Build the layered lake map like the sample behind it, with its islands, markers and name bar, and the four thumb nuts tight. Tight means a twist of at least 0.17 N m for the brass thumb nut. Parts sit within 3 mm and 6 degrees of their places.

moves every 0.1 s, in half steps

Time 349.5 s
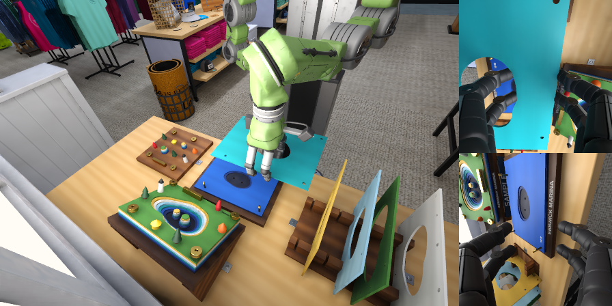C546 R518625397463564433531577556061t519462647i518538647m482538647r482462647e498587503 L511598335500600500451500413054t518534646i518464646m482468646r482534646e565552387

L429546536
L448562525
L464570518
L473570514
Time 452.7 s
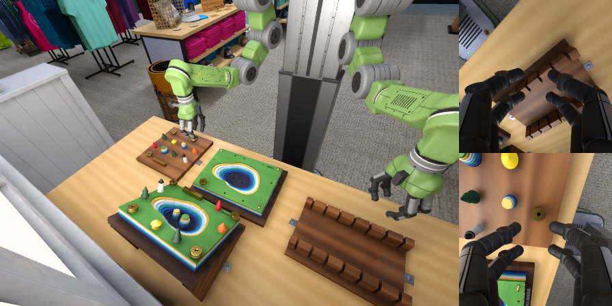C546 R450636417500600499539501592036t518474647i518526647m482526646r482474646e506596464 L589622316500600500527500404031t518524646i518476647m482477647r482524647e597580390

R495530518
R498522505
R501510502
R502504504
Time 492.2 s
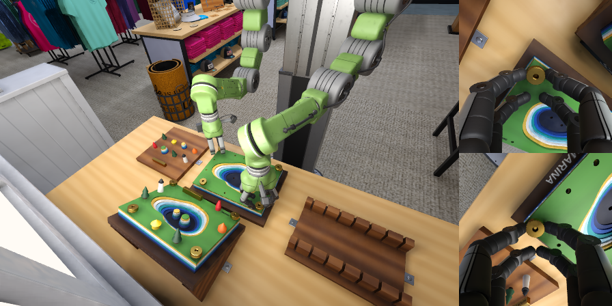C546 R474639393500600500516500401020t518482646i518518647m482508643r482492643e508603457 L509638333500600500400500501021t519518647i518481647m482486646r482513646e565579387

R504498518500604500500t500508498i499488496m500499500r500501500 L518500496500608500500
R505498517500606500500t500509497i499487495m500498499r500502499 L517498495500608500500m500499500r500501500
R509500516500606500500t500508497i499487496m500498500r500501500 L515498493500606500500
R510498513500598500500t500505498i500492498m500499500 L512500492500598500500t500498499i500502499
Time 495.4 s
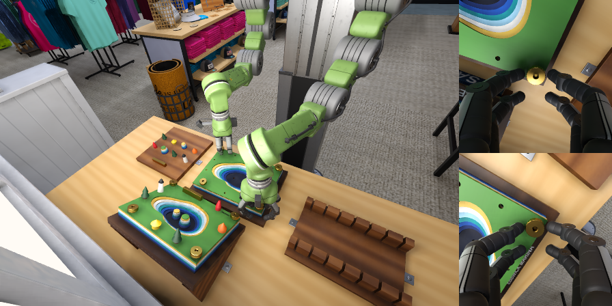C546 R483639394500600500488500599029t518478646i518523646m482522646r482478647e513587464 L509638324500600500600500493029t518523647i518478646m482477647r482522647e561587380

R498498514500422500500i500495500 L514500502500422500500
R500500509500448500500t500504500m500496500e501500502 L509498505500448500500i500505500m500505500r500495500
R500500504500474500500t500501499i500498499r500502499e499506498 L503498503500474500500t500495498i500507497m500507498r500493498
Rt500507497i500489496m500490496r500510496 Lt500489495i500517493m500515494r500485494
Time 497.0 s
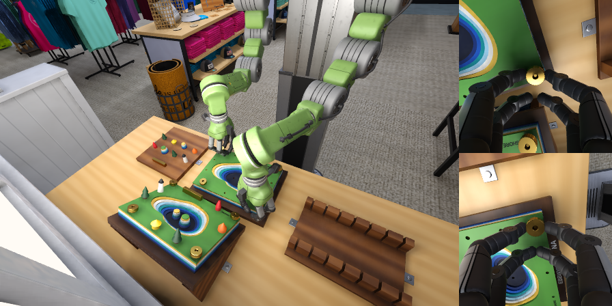C546 R481639390500600500573500569020t518482646i518518646m482507643r482494642e511593459 L505639326500600500555500416021t518518647i518481646m482489644r482511644e560585381

R487498495500606500500 L497498517500606500500t500491497i500513495m500505498r500495498
R486498498500606500500 L499498518500606500500t500489496i500515495m500506498r500494498
R485498500500606500500t500507498i500490497m500500499r500500499 L504498518500606500500r500496499
R484500503500606500500m500501500r500499500 L506498519500606500500t500490497i500513496m500502500r500498500
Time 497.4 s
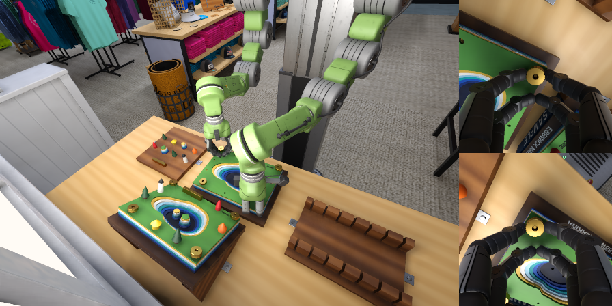C546 R478639389500600500600500498020t518482646i518518646m482508644r482494643e509597456 L505639330500600500480500402020t518517646i518482646m482493643r482507642e561584383

R485498507500606500500t500506498i500491497 L510498517500606500500t500492498i500511497m500499501r500500501
R487498510501606502500t500507498i500490497 L513498514500606500500t500493498i500508498m500497501r500503501
R488500512500606500500e495510498 L514498511500606500500t500494498i500506498m500496501r500504501
R490500513500606500500e497502503 L516498511500606500500t500495499i500505499m500495502r500505502e503496503
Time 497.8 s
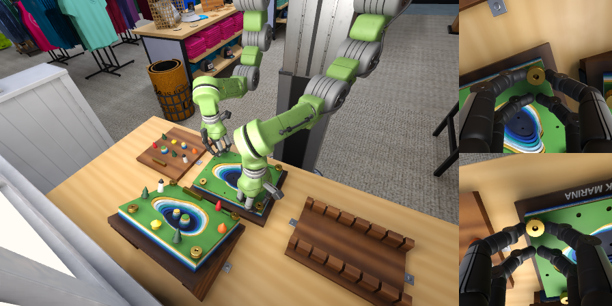C546 R475639390500600500569500428020t518482646i518518646m482509644r482493643e508600456 L506639332500600500417500445020t518518647i518482647m482491644r482509644e563583385

R494498516500606500500 L518500507500606500500t500496499i500504499m500495502r500505502
R497498517500606500500t501505498i500492497m500502500r500498500 L519500503500604500500t500497499i500503499r500504502
R499500518500606500500i500493498m500503501r500497501 L518500501500604500500m500497501r500503501
R502500519500606500500 L518500496500606500500i500502499
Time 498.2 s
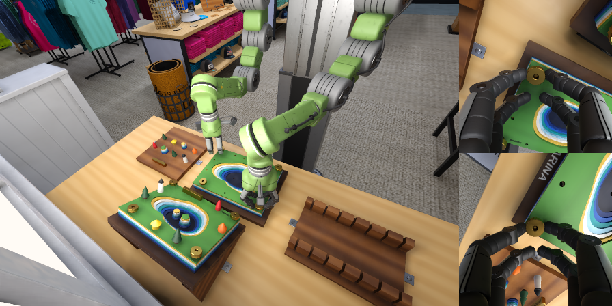C546 R473639393500600500498500400021t518482646i518518646m482510644r482492644e508602458 L510639333500600500402500519022t518519647i518481647m482486646r482514646e565582387

R505500517500606500500t500507498i500491497m500499500r500501500 L517500495500606500500m500498500r500502500
R509500516500606500500t500510496i500486494m500493497r500506497 L516500491500606500500m500498500
R511498515500598500500t500506498i500491497m500496498r500504498 L513498490500598500500t500498499i500501500m500499500
R511498510500578500500t500501500i500499500m500501501r500499501 L509498491500578500500t500499500i500501500m500501500r500499500
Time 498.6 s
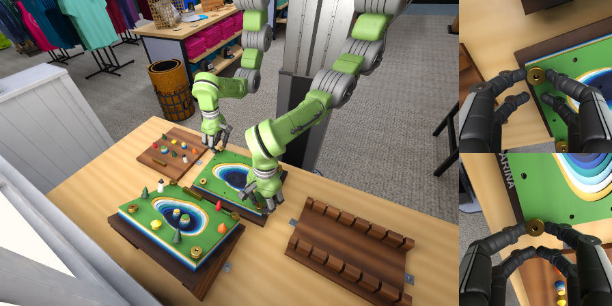C546 R475639397500600500429499429020t518482646i518518646m482508643r482494643e510605460 L512639331500600500442500581022t518519647i518481647m482484646r482515646e567580386

R509498505500552500500t500499500i500501500m500505501r500496501 L506498495500552500500t500501500i500499500m500501500r500499500
R505498502500526500500t500498500i500502500m500505501r500495501 L504498498500526500500t500502500i500498500m500499500r500501500
R503498501500500500500t500498500i500503500m500505501r500495501 L503498501500500500500t500503500i500497500m500497500r500503500
R499500498500472500500t500497500i500503500m500504501r500496501 L500498504500472500500t500503500i500497500m500496500r500504500
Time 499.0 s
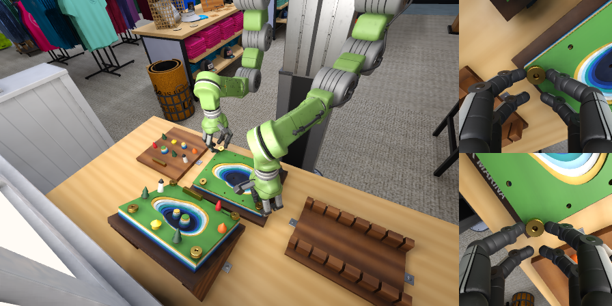C546 R476639397500600500415500447024t518480647i518520646m482513644r482489644e510604461 L513639330500600500462500592026t519521647i518479647m482484646r482516646e567579386

R496500495500446500500m500506501r500494501e498500496 L497500508500446500500t500503500i500497500m500495500r500505500e499494503
R492498492500420500500t500499500m500506501r500492501 L492498512498420501500i500499500r500505501
R492498488500402500500m500506502r500492502 L490498513500402500500
R494500487500394500500m500505501 L488500512500394500500t500499500m500498501
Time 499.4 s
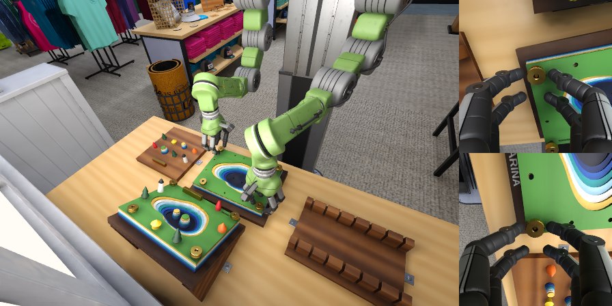C546 R474639395500600500455500411029t518478647i518522646m482519645r482482645e509603459 L512639332500600500419500559031t519524647i518477647m482479646r482521646e567579387

R496498486500392500500m500503501r500496501 L486498508500392500500t500499499r500501500
R500498485500392500500 L485498505500392500500
R504498485499394503500 L485498500500394500500
R508498488499396503500m500501500 L486498498500394500500
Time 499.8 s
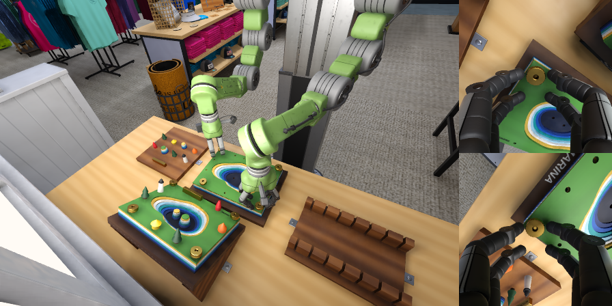C546 R474639392500600500532500405029t518478647i518522646m482522646r482478646e508600457 L508639333500600500401500485030t519523646i518477647m482478647r482522647e564582386

R510498489500394500500 L488498497500394500500
R513498490500394500500 L489498494500394500500
R516498491500394500500 L489498490498394501500
R517500495500394500500 L492498488498394501500
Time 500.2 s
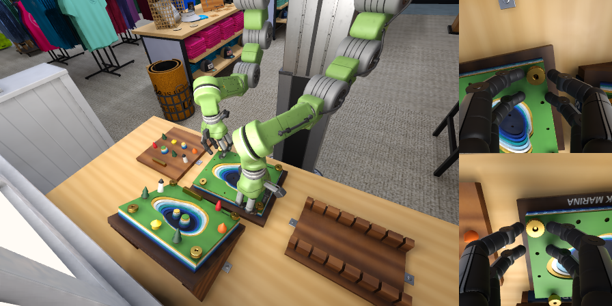C546 R476639389500600500589500455029t518478647i518522646m482522646r482478646e509596456 L505639331500600500441500419030t519523646i518477647m482478647r482522647e561583384

R517498499500394500500 L496500486500392500500
R517498503500394500500 L500498485500394500500
R517498503500394500500 L502498486500394500500
R518500507500394500500 L505498487500394500500
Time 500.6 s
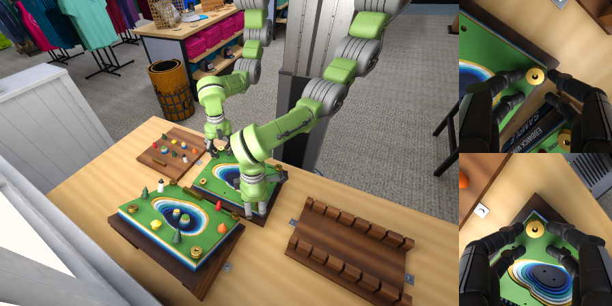C546 R479639389500600500595500532029t518478647i518522646m482523646r482478646e510593458 L505639328500600500515500401030t519523646i518477647m482478647r482522647e560584381

R516500511498394501500 L508498488500394500500
R512498512498394501500 L511498486498394501500
R511498515500394500500 L513498490498392501500
R507498516500394500500 L515498493500394500500
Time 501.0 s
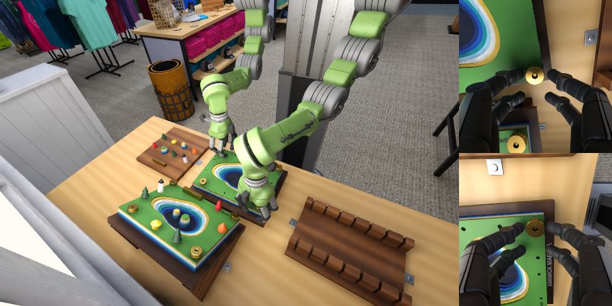C546 R482639391500600500545500590029t518478647i518522646m482523646r482478646e512590461 L506639325500600500581500441030t519523646i518477647m482478647r482522647e560586380

R505498517500394500500 L515500495500394500500
R501500517500394500500 L519500498500394500500
R498500516500402500500t500505500i500496500m500496500r500504500 L518498501500402500500t500496500i500505500m500505500r500496500
R498500514500424500500i500495500r500505500 L514498502500422500500r500495500
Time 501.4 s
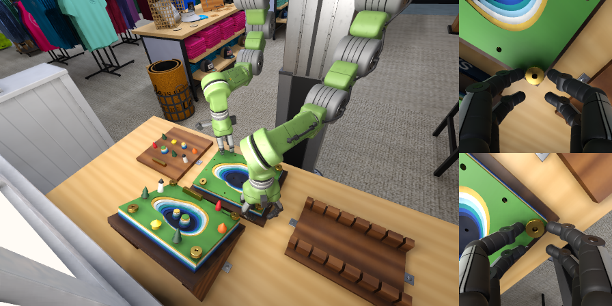C546 R482639395500600500470500595027t518479647i518522646m482522646r482478646e513587465 L510639324500600500599500514028t519522646i518478647m482479647r482521647e562588380

R500498509500448500500m500496500 L508500503500448500500t500495500i500505500
R500498504500474500500t500502499i500498499r500502499 L503500503500476500500t500499500i500504499m500503499r500498499
Rt500508497i500489496m500490496r500510496 Lt500493497i500513495m500511495r500490496
Rt500515494i500479491m500480492r500519492 Lt500486494i500522490m500521491r500480491
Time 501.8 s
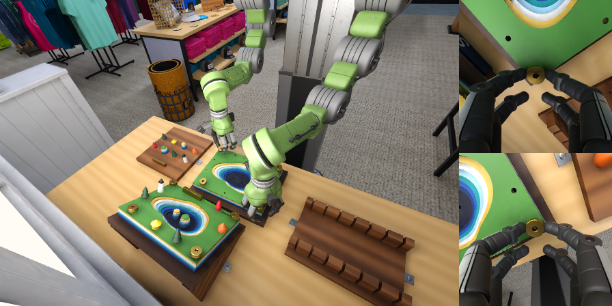C546 R482639396501600500448500585021t518481647i518518646m482517646r482484645e513586465 L511639324500600500593500537022t519519646i518481647m482485646r482516645e563589380

Rt500519492i500474488m500476489r500523489 L503498501t500482492i500527487m500524488r500477489
R503498501499508503500t500518492m500484492r500516492 L501496502500508500500m500516492r500484492
R504498498499528503500t500518493i500476490m500490496r500511496 L498496501498528501500t500482493i500527488m500514494r500486494
R504498494500554500500t500515494i500479491m500493497r500507497 L494496501498554501500t500484494i500525490m500511495r500488495
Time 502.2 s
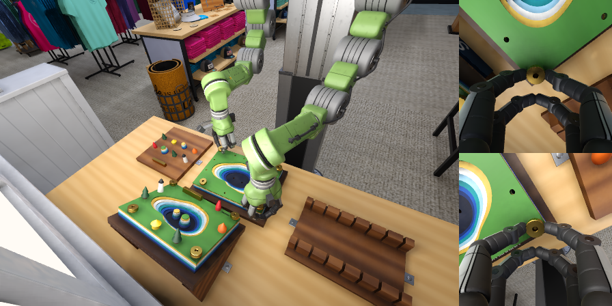C546 R482639395500600500456500590018t518483646i518517646m482506641r482494641e514587466 L510639324500600500596500528019t519517646i518483646m482495641r482506642e562589380

R504498489500580500500t500514495i500482493m500495498r500505498 L489496500500580500500t500489496i500518493m500505498r500494498
R502498486500598500500t500512496i500485495m500497499r500502499 L486498502500598500500t500491497i500517494m500504499r500496499
R500498485500606500500t500510497i500487496m500499500r500500501 L485498507500604500500t500492497i500514495m500501500r500498500
R498498486498608501500t501508497i500489496m500502501r500498501 L486498508500606500500r500499500
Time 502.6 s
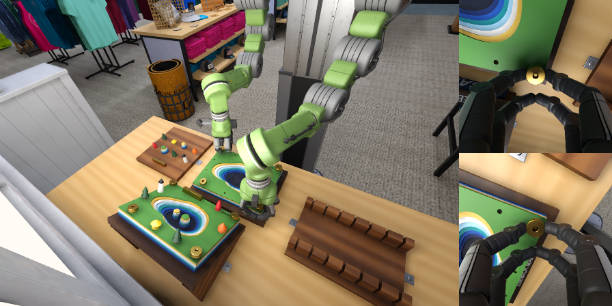C546 R482639392500600500521500598019t518483647i518518646m482506642r482493642e512590462 L507639324500600499593500463019t519517646i518482646m482494643r482507643e561587380

R494498487498606501500t501506498i500491497m500504502r500496502 L490498511500606500500t500493498i500512496m500501500r500500499
R491498489500606500500t500505499i500493498m500506502r500495502 L491498515500606500500t500494498i500510497m500499500r500501500
R490498491500606500500t500504499i500495499m500506502r500495502 L494498516500608500500t500496499i500509498m500497501r500503501
R489500494500606500500t500503499i500496499m500505502r500495502 L497498517500608500500i500507498m500496501r500503501
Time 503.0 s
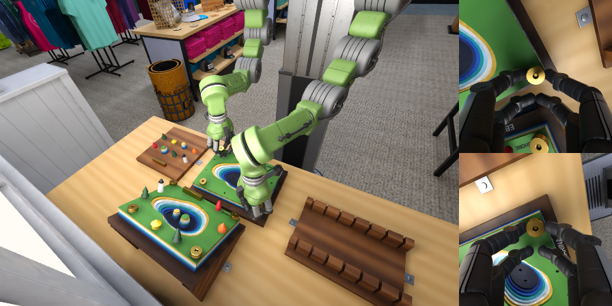C546 R480639389500600500584500554020t518482647i518519647m482512644r482489645e511593459 L505639327500600500539500408020t519518646i518482647m482493643r482509643e560585381

R486500498500606500500m500504501r500496501 L499498518500606500500t500496499r500503501
R485500500500606500500t500503499i500497499m500503501r500497501 L504500518500606500500t499497499i500506498m500497501r500503501
R486500502500606500500t500502499 L505500517500606500500t499496499i500507498m500499501r500501501
R486498504498606501500t500503499i500494499m500499500r500501500 L509498516500606500500t500495498i500508497
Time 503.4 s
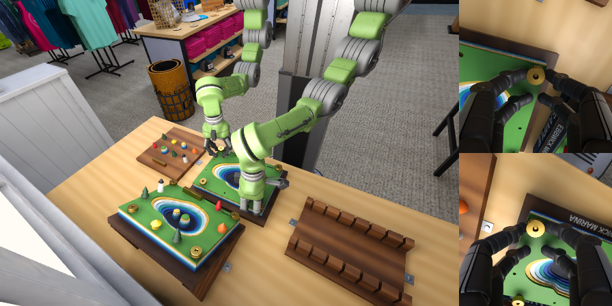C546 R477639389500600500598500479021t518482647i518519647m482515646r482485646e509597456 L505639330500600500463500407020t518518647i518482647m482489644r482512645e561585383

R486498508498606501500t500505498i500492498m500496499r500503499 L511498515500606500500i500509497m500502499r500498499
R488498512500606500500t500506498i500492498r500505499 L515498513500608500500t500497499i500506498m500500499r500500499
R490500513500608500500i500493498r500503499 L516498511500608500500t500497499i500505498m500499500r500501500
R493500514500606500500t500504499i500494498m500501500r500499500 L516500506500606500500t500495498i500507497m500500501r500500501
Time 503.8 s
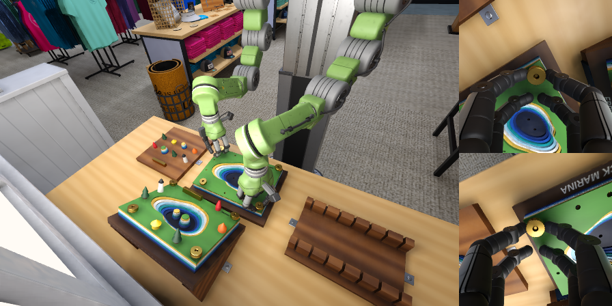C546 R474639390500600500562500422020t518482647i518518647m482512645r482488645e508600456 L507639333500600500412500452020t519519647i518483647m482490644r482511644e563584386

R497498517500606500500i500495499 L517500503500606500500t500492497i500512496m500505499r500495499
R499498518500606500500t500503499i500496499m500503501r500497501 L518500501500606500500t500491497i500515495m500508497r500493497
R501500517500606500500m500503501r500497501 L518498496500606500500i500514495m500506497
R505500517500606500500i500497499 L517498495500606500500i500512496m500502499r500498499
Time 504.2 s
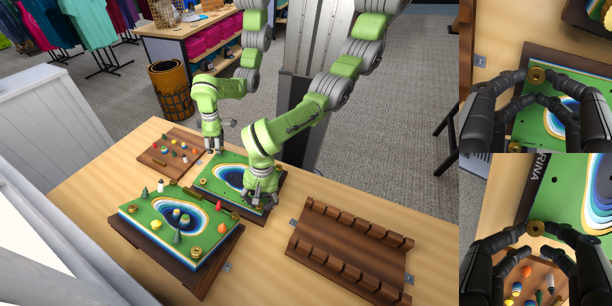C546 R474639394500600500479500402021t518482647i518519647m482514646r482486646e508604458 L511639333500600500407500536019t519518646i518483646m482494643r482507643e566582387

R509500516500606500500 L516498491500608500500t500493498i500510497m500499501r500501501
R511500515500598500500t500502499i500498499 L513498490500600500500t500496499i500506499
R509500511500578500500t500501500i500499500m500499500r500501500 L509498491500578500500t500499500i500501500m500501500r500499500
R507500506500552500500t500499500i500501500m500500499r500500499 L506500495500552500500t500501500i500499500m500500499r500500499
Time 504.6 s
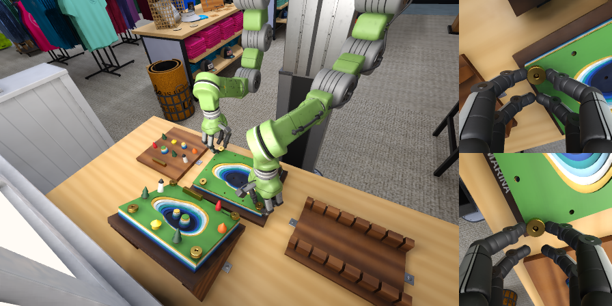C546 R475639397500600500421500439021t518482647i518519647m482516646r482485646e510604460 L513639331500600500453500588019t519518647i518483647m482493644r482508644e567580386

R505498502500526500500t500497500i500502500m500502500r500498500 L501500497498526501500t500502500i500498500m500498500r500502500
R503498501500500500500t500496500i500504500m500504500r500496500 L499498503500500500500t500504500i500496500m500496500r500504500
R497500499500474500500t500496500i500504500m500505501r500495501 L499498507500472500500t500504500i500496500m500496500r500504500
R494500496500448500500m500505501r500495501 L497500508500444500500i500496500m500496500r500504500
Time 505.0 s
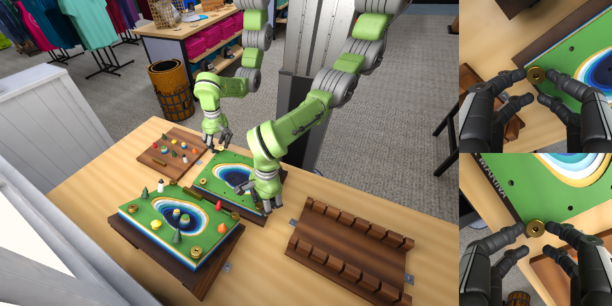C546 R476639397500600500419500441027t518478647i518521647m482518646r482482646e510604460 L513639331500600500455500589026t519522647i518480647m482490644r482511643e567580386

R492498492500422500500 L494500511500416500500t500501500i500498500m500492501r500506501
R493498490500406500500i500501500 L490498511500398500500r500506502
R494498487500400500500 L487498510500392500500
R498498486498398501500t501501500m500501500r500499500 L484500507500390500500m500497501r500503501
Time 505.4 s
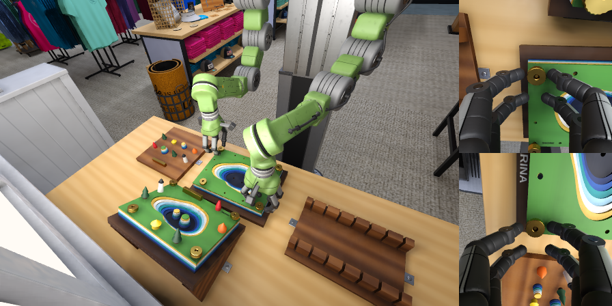C546 R474639395500600500471500404031t518477647i518523647m482521647r482479647e509601458 L511639333500600500408500540029t519523647i518478647m482483644r482517645e566582387

R501500487498398501500i500499500 L485500505500390500500m500496502r500504501
R503500488500400500500r500499500 L486498502500390500500
R505498487500400500500 L486498498500390500500m500497501r500503501
R510498487501398502500 L486498493500390500500
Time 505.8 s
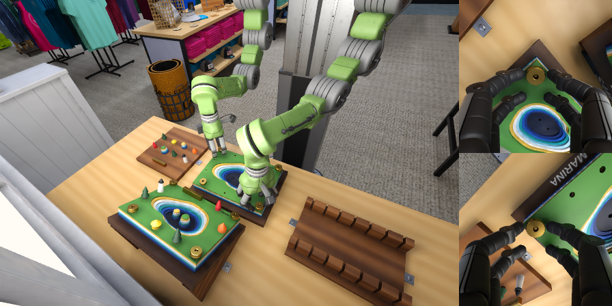C546 R474639391500600500543500410029t519478647i518522647m482522647r482478647e508599457 L507639332500600500408500461030t519523647i518477647m482480646r482520646e563584385

R512498488501398502500 L488500492501390502500
R514498492500400500500 L491500491500390500500m500499500r500501500
R513500494500400500500 L493498490500390500500
R515498495500400500500 L496498486500390500500
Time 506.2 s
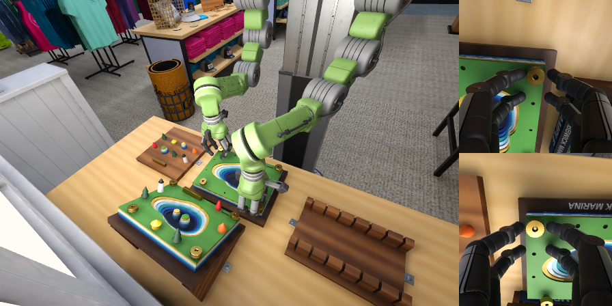C546 R476639389500600500593500464029t519478647i518522647m482522647r482478647e509596457 L505639330500600500465500406029t519523647i518478646m482478646r482521646e561585383

R517498499500400500500 L500500485500390500500
R517498503500400500500 L503498483500390500500
R516500506500398500500 L506498484498390501500
R517498508500398500500 L510498487498390501500
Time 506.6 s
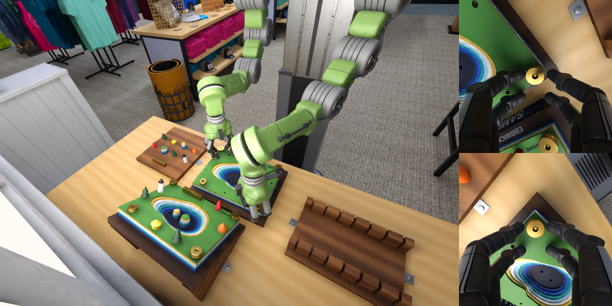C546 R480639389500600500593500537029t519478647i518522647m482522647r482478647e510593458 L505639327500600500544500410029t519523647i518478647m482478646r482522646e560586381

R516500511500400500500 L513498490500390500500
R512500512500400500500 L516498491500390500500
R508500514500398500500 L516500493500390500500
R507498516500398500500 L518500496500392500500r500501500
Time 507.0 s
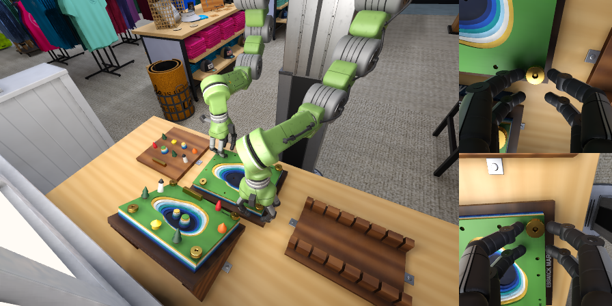C546 R482639391500600500543500590029t519478647i518522647m482522647r482478647e512590461 L508639324500600500595500470029t519523647i518478646m482478646r482522646e561588380

R505498517500398500500 L518498501500390500500m500499500
R503498516500400500500 L518498505500390500500
R498500516500400500500 L517500508500390500500
R494500516500400500500 L516500511500390500500
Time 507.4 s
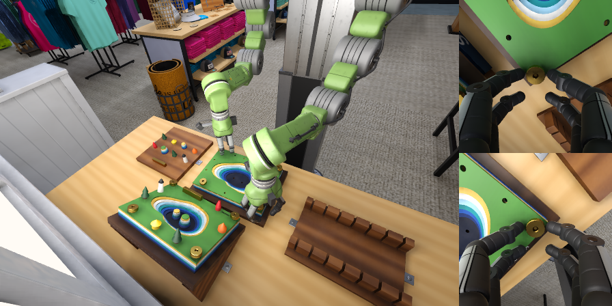C546 R482639394500600500471500596029t519478647i518522647m482522647r482478647e513587465 L511639325500600500588500548029t519523647i518478647m482477646r482523646e563591380

R494500516500398500500e501496508 L513498514500390500500
R493498514500406500500t500506500i500495500m500496500r500505500e500508504 L511498515500400500500t499495500i500504500m500504500r500496500e508512508
R493498510500426500500m500495500 L508498512500420500500i500505500e504504505
R495498504500450500500 L504500509500446500500t500495500i500505500m500504500r500496500e503500503
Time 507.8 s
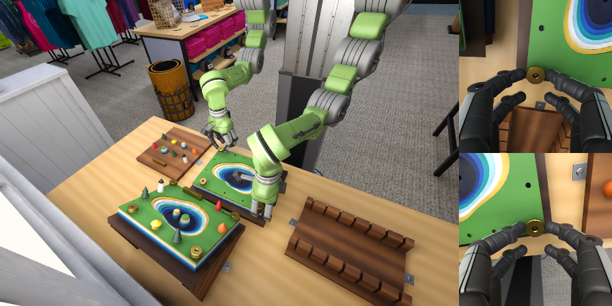C546 R481639397500600500418500557022t519481647i518520647m482520647r482481647e514586466 L513639327500600500534500594023t518519647i518480647m482480646r482520646e565593382

R497500503501476502500t500504498i500494498m500495498r500505498 L502500505500474500500t500498499i500503499
Rt500510496i500485494m500488495r500512495 Lt500491496i500513495m500512496r500489496
R501500502500500500500t499509496i500487495m500490496r500510496 Lt500484493i500523490m500521491r500479491
Rt499505498i500494498m500499500r500501500 L501500502500500500500t500480491i500527487m500524488r500476488
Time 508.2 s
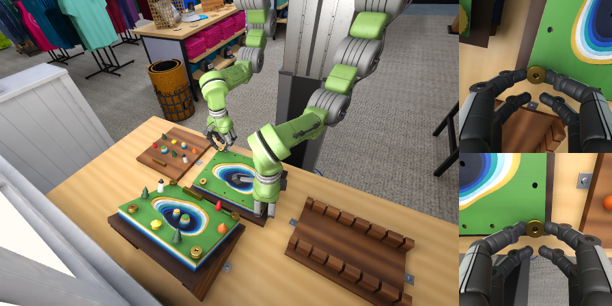C546 R480639397500600500412500548020t519482647i518518646m482510643r482491643e514586466 L513639328500600500523500597020t518518646i518482646m482491643r482510643e565594383

Rt499504498 L501498502i500526488m500515492r500484492
R503498501500508500500i500495498m500505502r500495502 L500498500500508500500t501480492m500512495r500488495
R506498499500526500500 L498496496500528500500t501481492m500511495r500489495
R507498497498550501500t500505498i500492497m500499499r500501499 L497496493500554500500t500482493i500525489
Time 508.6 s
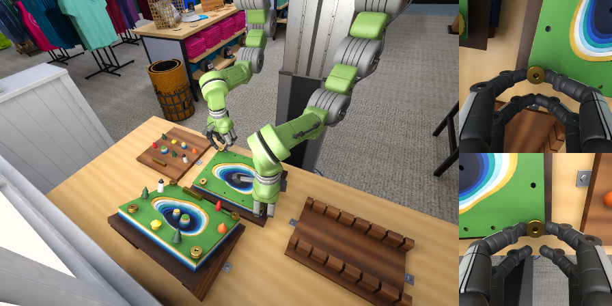C546 R481639397500600500417500555021t518482646i518519646m482513645r482487645e514586466 L513639327500600500531500595019t519517646i518483646m482494642r482506641e565593382

R510498493498576501500t500507497i500489496m500496498r500504498 L495496489500582500500t500483494i500524490m500509496r500491496
R509498490500594500500t501510497i500485495m500492497r500508497 L491496489498600501500t500484494i500522491m500508497r500492497
R508498488500600500500t501512496i500483493m500490496r500510496 L487498490499606503500t500486495i500520493m500506498r500494498
R505498487500602500500t500514495i500480492m500490496r500510496 L486498493500608500500t500488495i500515494m500502499r500498499
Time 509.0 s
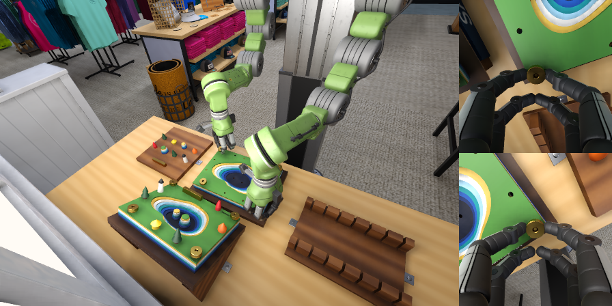C546 R482639395500600500466500594019t518483646i518518646m482507642r482493642e513590464 L511639325500600500584500554019t519518647i518483646m482494642r482506642e563591381

R502498486500602500500 L485498496500608500500t500491497i500512496m500499501r500501501
R501498487498602501500t500515494i499479492m500492497r500508497 L485498500500610500500t500493498i500509497m500496502r500504502
R497498488498602501500t500513495i499481493m500495498r500505498 L485498505500610500500t499494498i500507498m500495502r500505502
R495498489499602498500t501511496i499484494m500498499r500503499 L485498507498608501500t499495499i500505499m500494502r500506502
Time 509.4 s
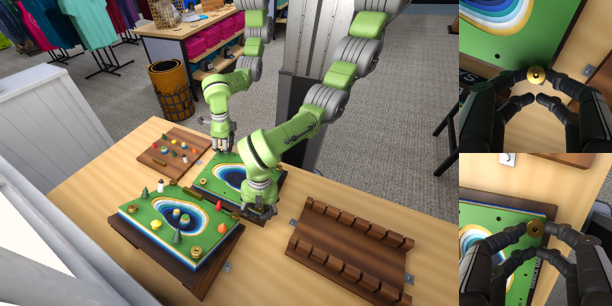C546 R482639391500600500539500592019t518483646i518518646m482506642r482494642e512593461 L508639324500600500597500477020t519518647i518482647m482491644r482509644e561587379

R493498490500602500500t500509497i499487496m500500501r500500501 L487498510501608502500t499496499i501504499m500494502r500506502
R491498491500602500500t500507498i499489497m500502501r500498501 L489500514500608500500i501504499
R489500494500602500500t500506498i499491497m500504501r500496501 L489500516500608500500t500497499i501504499m500497501r500503501
R488500497500600500500t500505498i499493498m500505501r500495501 L495500518500608500500i501504499
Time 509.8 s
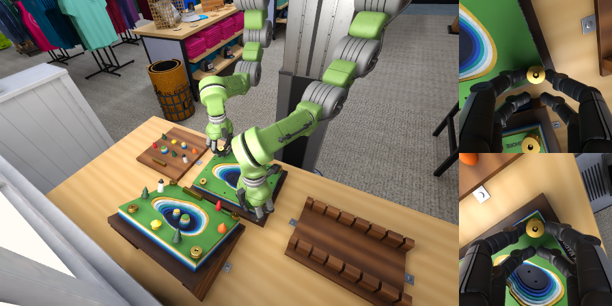C546 R480639389500600500592500540020t518482647i518518646m482508643r482492643e510597458 L505639326500600500551500414021t518518647i518482647m482485646r482515646e559586380

R487498499500600500500t500504499i499495499m500505502r500495502 L497500519500608500500t500496499i501505499
R487498501500602500500i499494498 L502500519500608500500t500494498i501507498m500502499r500498499
R486500504500602500500t501508498i499490497m500498500r500502500 L504500520500608500500m500503499r500497499
R488500508500600500500 L508500518500608500500t500494498i500508498m500504499r500496499
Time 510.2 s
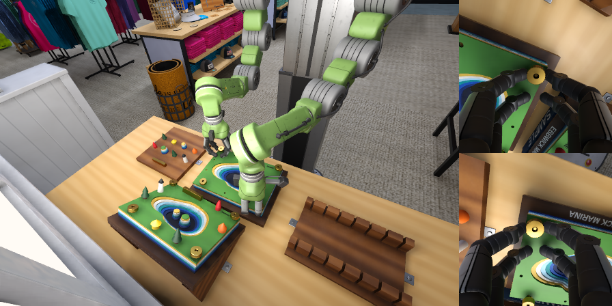C546 R477639389500600500594500467018t518483647i518517646m482513645r482488645e509600456 L504639330500600500474500403018t518517647i518483646m482486645r482514645e560585383

R489498509500600500500t500505498i500493498m500499499r500501499 L510500517501608502500i500506498m500502499r500498499
R491500510500600500500t500504499i500495499m500501501r500499501 L513500514501608502500t500496499i500504499m500500501r500501500
R493500514500602500500t500503499i500496499m500503501r500497501 L516500512500608500500t500497499i500503499m500498501r500502501
R496500515500602500500i500497499r500497501 L517500510500608500500i500503499m500497501r500503501
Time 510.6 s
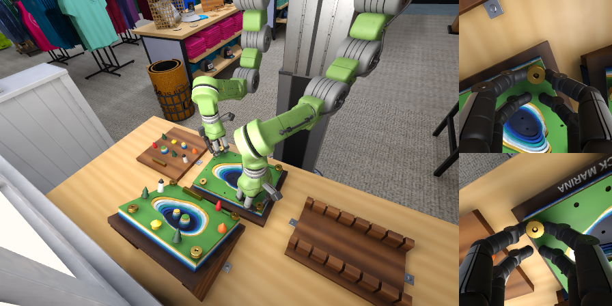C546 R474639391500600500547500412018t518483647i518517647m482512645r482489645e508603456 L507639333500600500413500451018t519517647i518483646m482487646r482513645e563585385

R498500516500602500500t500503499m500503501r500497501 L518500505500608500500t500497499i500502499
R500498515500602500500i500498500 L519500503500608500500i500501500r500502501
R503498516500602500500 L521500497500610500500m500499500
R505500515500600500500 L519500494500610500500t500499500
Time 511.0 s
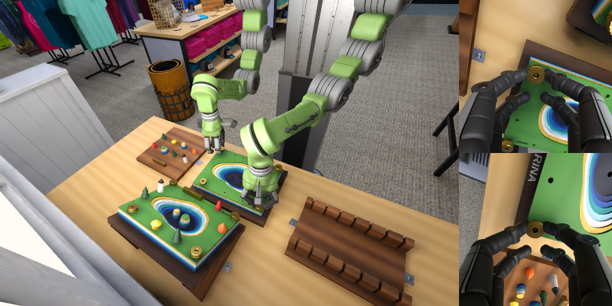C546 R474639394500600500474500404015t518485646i518516647m482514646r482486646e508605458 L510639333500600500404500529016t519516646i518484646m482485646r482515646e566583387

R507500515500600500500t500501500r500499500 L516500491500608500500i500501500m500498500r500501500
R508500512500594500500i500498499m500501500 L514500492500600500500
R509500509500574500500 L512500492500578500500
R508500508500550500500i500499499 L508500494500552500500t500499500i500501500m500500501
